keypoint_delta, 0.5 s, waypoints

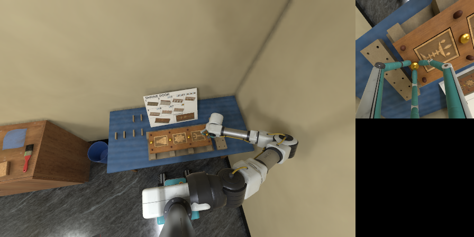R 233 1151 412, -1 100 4, -61 -4 79, 25, tips 0 -19 199, 16 10 199, -17 9 199. Base. Camera 1232, 0 90 43, 100 0 0

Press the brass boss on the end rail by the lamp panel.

R498478506507498485501502493t500499500i502501500m499501500 B500500500
